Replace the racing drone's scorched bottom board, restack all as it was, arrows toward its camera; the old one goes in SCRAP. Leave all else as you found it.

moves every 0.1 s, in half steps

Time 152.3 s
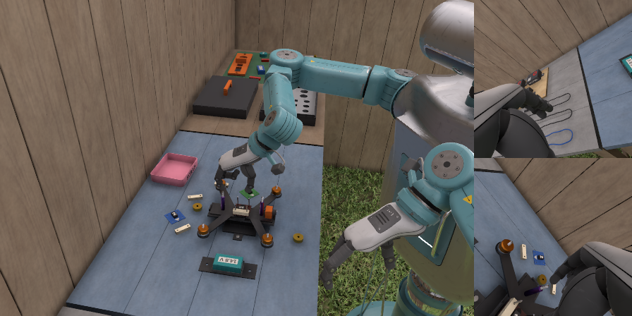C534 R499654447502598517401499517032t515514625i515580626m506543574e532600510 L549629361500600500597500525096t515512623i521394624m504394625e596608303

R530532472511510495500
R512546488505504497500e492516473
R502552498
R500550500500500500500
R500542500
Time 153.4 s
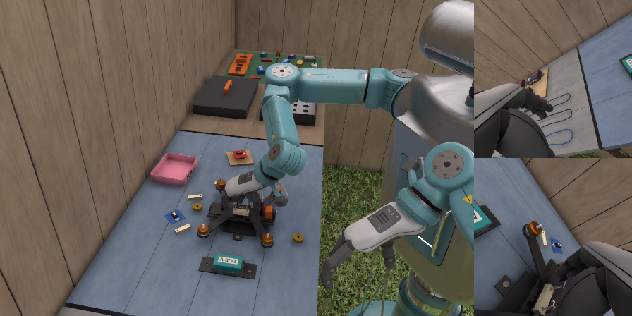C534 R502670445504598521402500520032t515514625i515580626m506543574e530607502 L549629361500600500597500525096t515512623i521394624m504394625e596608303

hold
Rt500505500i500494500
Rt500504500i500493500
Rt500504500i500493500
Rt500502499i500496499
Rt500507499i501493498m500500498
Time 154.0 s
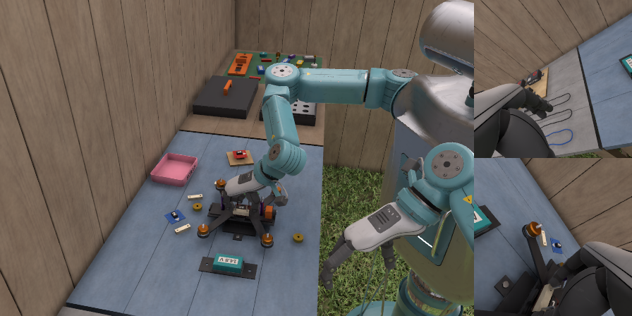C534 R502670445504598520402499520024t515519625i515572626m507543574e530607502 L549629361500600500597500525096t515512623i521394624m504394625e596608303

Rm500500497
R500498500t501508499i501492499m500500497
R500494500m500500497
R500488500m500500497
R500480500m500500497
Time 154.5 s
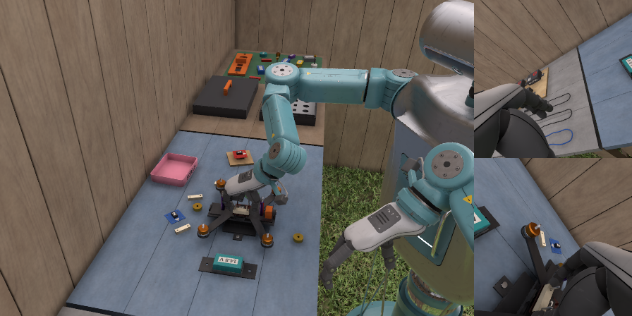C534 R502669445504598520402500520023t515519624i515572626m507544569e530607502 L549629361500600500597500525096t515512623i521394624m504394625e596608303

R500476500
R502474500m500500497
R502474500
R500472500e500480500
R502472498500496500500t500507499m500501498
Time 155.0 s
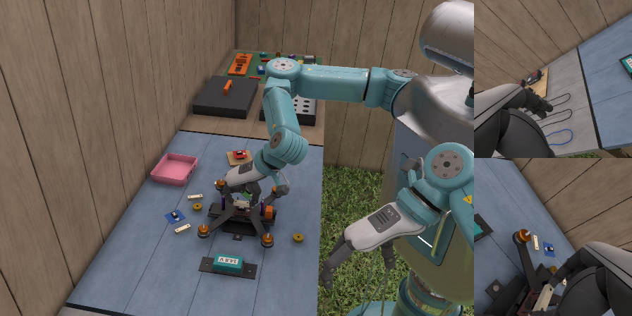C534 R502662445504598520402499520023t515519624i515572626m507544566e530603503 L549629361500600500597500525096t515512623i521394624m504394625e596608303

R507468495500488500500
R514468490500474500500
R522472485500458500500
R527480480500446500500
R531488478500440500500e513486536
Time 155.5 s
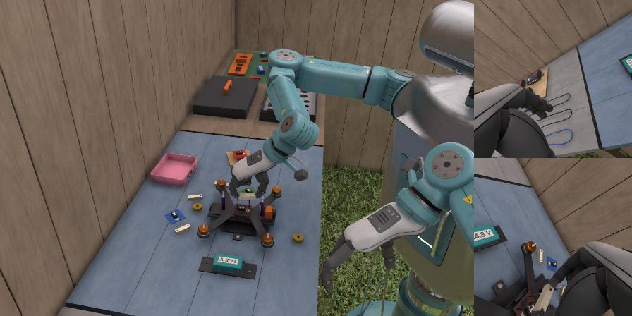C534 R506655442497598521400499491024t515519624i515572626m507545564e532599508 L549629361500600500597500525096t515512623i521394624m504394625e596608303

R531494478500438500500
R533498478500436498500
R533506478500436498500
R531508478500438500500
R531512478500438500500e514504532
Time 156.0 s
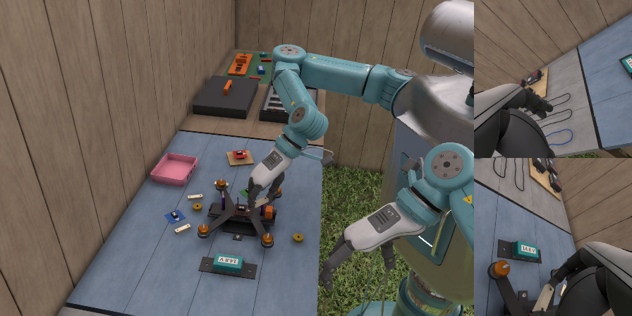C534 R515655436486598516422500438024t515519624i515572626m507545564e535599517 L549629361500600500597500525096t515512623i521394624m504394625e596608303

R531514480500436500500e514502528
R531518480500436500500e512506526
R531524480498438498500e511510522
R531530480500438498500e506510513
R531536480500436500500e502510502
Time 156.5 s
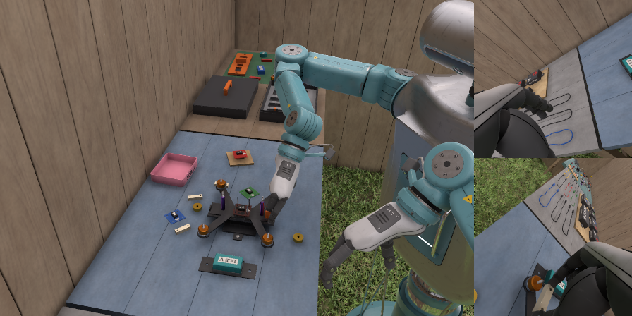C534 R523660430480598506469500405024t515519624i515572626m507545564e538600522 L549629361500600500597500525096t515512623i521394624m504394625e596608303

R529548480500438500500e497512495
R527560480498442500500
R525568483500450500500
R516570490500466500500
R509560495500482500500
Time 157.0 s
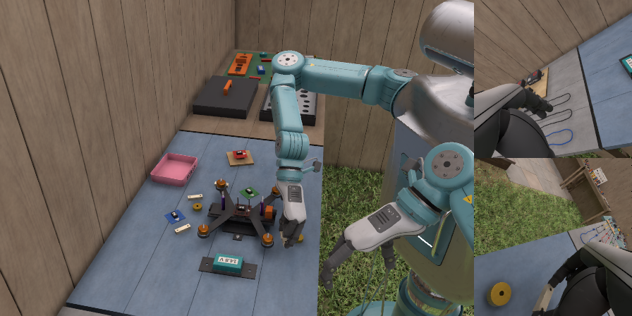C534 R529676425479598496516500401024t515519624i515572626m507545564e536606519 L549629361500600500597500525096t515512623i521394624m504394625e596608303

R504542499500492500500
R500522500
hold
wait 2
Rt500504499i500496499
Rt499500500i500499500
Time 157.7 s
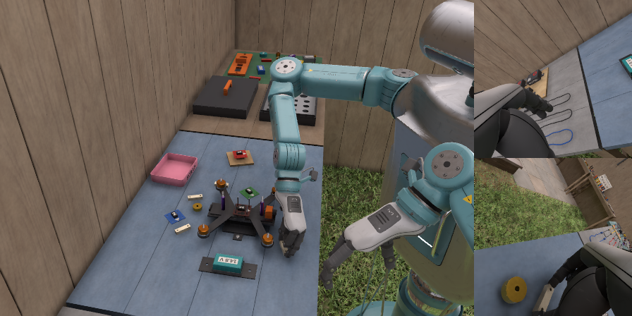C534 R530682425479598496519500402024t515519624i515572626m507545564e536609518 L549629361500600500597500525096t515512623i521394624m504394625e596608303

R500498500t500499500i500501500
Rt500498500i500502500
Rt500498500i500503500
Rt500497500i500503500
Rt500496500i500506500m500499504
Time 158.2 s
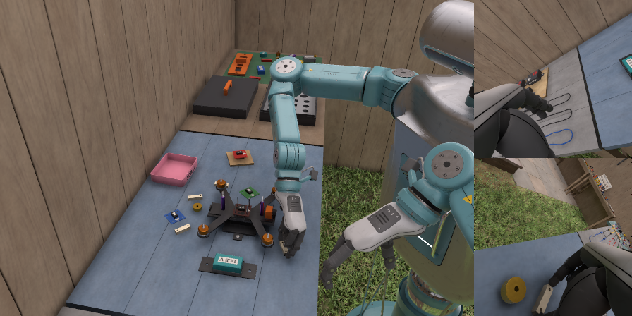C534 R530681425479598496519500402029t515516624i515576626m507545564e536609518 L549629361500600500597500525096t515512623i521394624m504394625e596608303

Rt500498500m500500506
Rm500500506
Ri500501500m500500506
R500492500
R500480500m500499503
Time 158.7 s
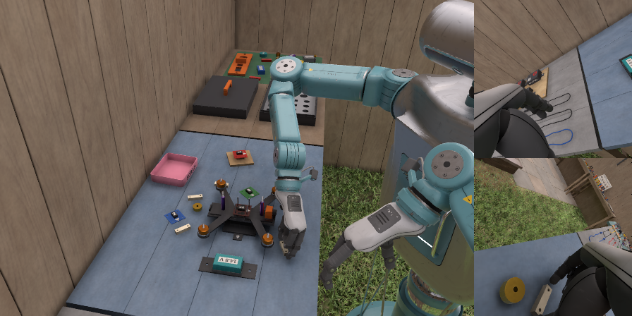C534 R530680425479598496519500402032t515514624i515580626m507544573e536609518 L549629361500600500597500525096t515512623i521394624m504394625e596608303

R500462500
R500444500e503462508
R493428507500504498500
R479412517501508494500
R461412533501516490500
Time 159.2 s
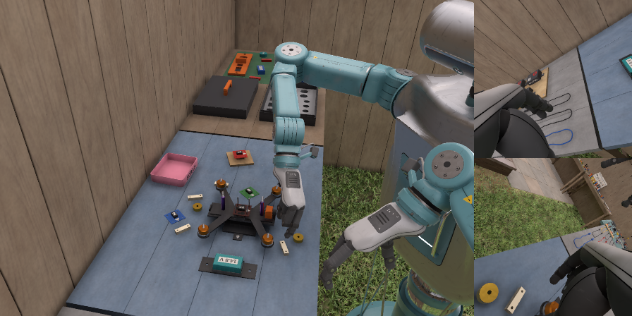C534 R527662428482598497515499401032t515514624i515580626m507543574e537599521 L549629361500600500597500525096t515512623i521394624m504394625e596608303

R443428548502524486500
R431456559501530482500
R424480564499532480500
R424504564499532480500e517508525
R429524561499530482500e512514518
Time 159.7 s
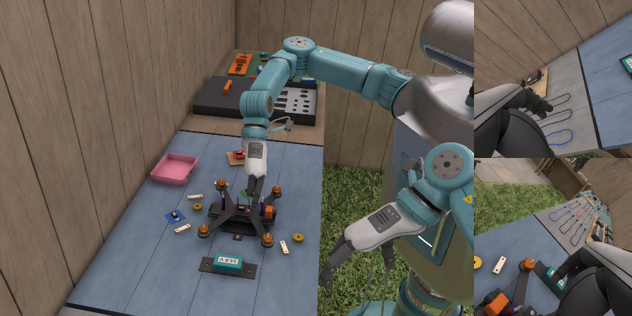C534 R509655443498600499487499401032t515514624i515580626m507543574e543597530 L549629361500600500597500525096t515512623i521394624m504394625e596608303

R445532549500524488500e507516511
R467532530499514492500e503516507
R486522512e500508500
R496512501500502500500
R500504498
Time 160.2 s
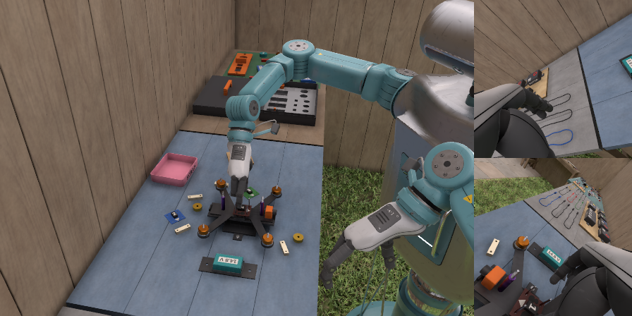C534 R503661449504600498478499402032t515514624i515580626m507543574e544600531 L549629361500600500597500525096t515512623i521394624m504394625e596608303

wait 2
R500500500
hold
R500504502t500506500i500494500
R500508502t500511500i500488500
R500512502t500512500i500487500
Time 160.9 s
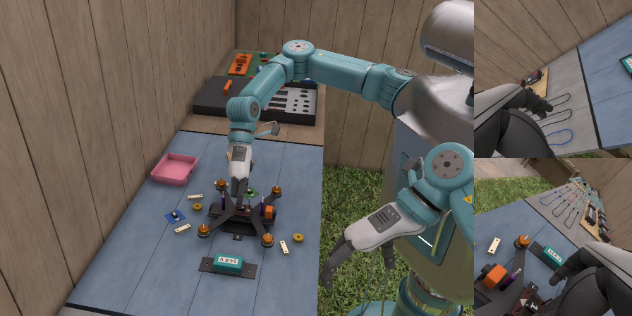C534 R503662449503600498478499402025t515519625i515575626m507543574e544601532 L549629361500600500597500525096t515512623i521394624m504394625e596608303

R500514500t500510500i500492500
R500514500t500504500i500495500
R500514500t500500499i500497499
R500514500t500501500i500499500
R500514500
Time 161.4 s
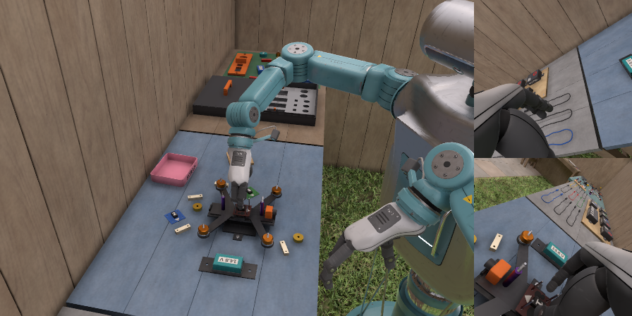C534 R503666449503600498478499402012t515527624i515565626m507543574e544602531 L549629361500600500597500525096t515512623i521394624m504394625e596608303

R500512500
R502512500
R502514500i500499499
R500514500
R498510500
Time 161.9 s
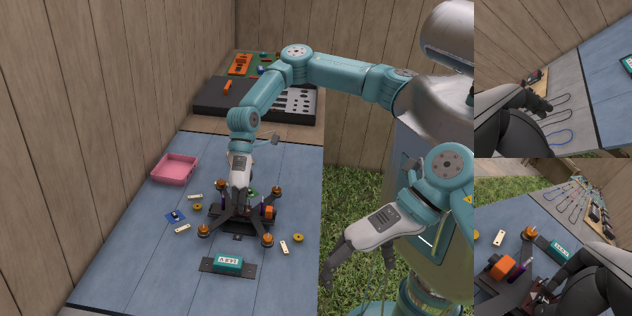C534 R503669449503600498478499402011t515528625i515565625m507543574e543604531 L549629361500600500597500525096t515512623i521394624m504394625e596608303

hold
R500502500
hold
hold
Rt500503500i500499501
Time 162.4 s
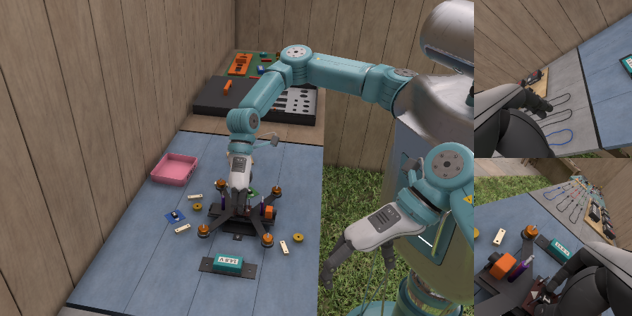C534 R503670449503600498478499402011t515528625i515565625m507543574e543604531 L549629361500600500597500525096t515512623i521394624m504394625e596608303

Rt500506500i500496501
hold
Rt500506500i501493500
Rt500505500i501492500
Rt500500499i501492499
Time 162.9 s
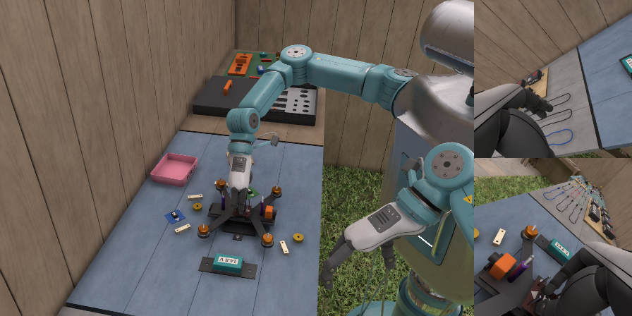C534 R503670449503600498478499402002t515534625i516559627m507543574e543604531 L549629361500600500597500525096t515512623i521394624m504394625e596608303

Rt501504499i501495498
Rt501508498i501493497m500500497
Rt501509498i501495498
Ri501493498m500500497
Rt500508498m500500497
Rm500500497
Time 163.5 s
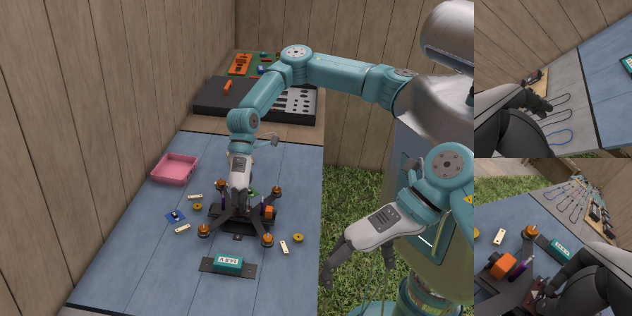C534 R503670449503600498478499402001t515535625i516557626m507543570e543604531 L549629361500600500597500525096t515512623i521394624m504394625e596608303

hold
R500500500m500500497
R500496500
R500492500
R500484500m500501498
